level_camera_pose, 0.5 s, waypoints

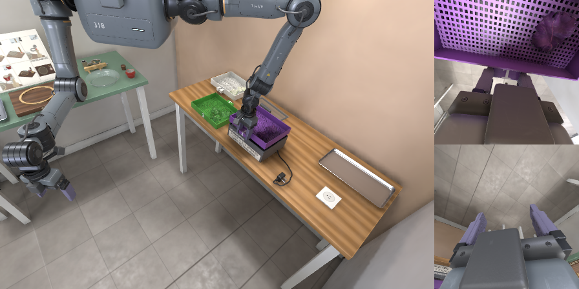R -496 717 407, 0 100 0, -100 0 10, 94. L 184 757 796, 0 100 0, 64 0 -77, 49. Base. Camera 876, 5 73 69, 100 -7 0
R376679352500600500400500510094 L546689449500600500564500423049 B500500500

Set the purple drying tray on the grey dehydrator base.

L547690449501600500564500423039
